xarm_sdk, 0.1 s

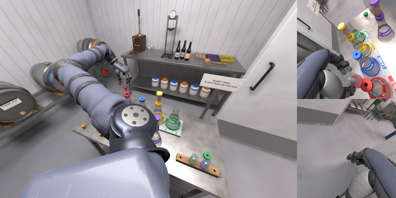R 499 -239 341, 0 0 -100, 100 0 0, 96, tips 15 -12 123, 21 106 124, 4 106 125, -13 107 122, -28 104 102. L 72 718 326, 0 -1 -100, -88 47 0, 30, tips 15 -24 124, 24 -68 126, 7 -69 125, -10 -43 56, -22 -42 51. Head 75 41. Camera 73 81 694, 20 73 -66, 96 -27 0
right.set_servo_cartesian([499.0, -239.5, 341.1, -180.0, 0.0, 90.0])
right.set_gripper_position(850)
right.move_thumb(14.9, -12.0, 123.1)
right.move_index(21.1, 105.6, 124.2)
right.move_middle(3.9, 106.3, 125.3)
right.move_ring(-12.5, 106.7, 121.6)
right.move_little(-28.1, 104.4, 102.2)
left.set_servo_cartesian([71.5, 718.3, 326.4, 179.9, -0.4, -118.3])
left.set_gripper_position(266)
left.move_thumb(14.6, -23.7, 124.3)
left.move_index(23.9, -68.0, 125.6)
left.move_middle(6.5, -69.5, 125.4)
left.move_ring(-10.2, -42.6, 56.2)
left.move_little(-21.9, -41.9, 51.3)
head.move(74.5, 41.0)

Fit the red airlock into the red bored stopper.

right.set_servo_cartesian([498.9, -239.5, 341.2, -180.0, 0.0, 90.0])
left.set_servo_cartesian([72.4, 718.3, 322.7, 179.8, -0.2, -118.3])
left.set_gripper_position(134)
left.move_thumb(16.6, -37.7, 120.8)
left.move_index(23.0, -61.8, 124.3)
left.move_middle(6.0, -63.8, 123.6)
left.move_ring(-10.6, -42.1, 55.8)
left.move_little(-21.2, -41.0, 52.1)
head.move(74.4, 41.0)
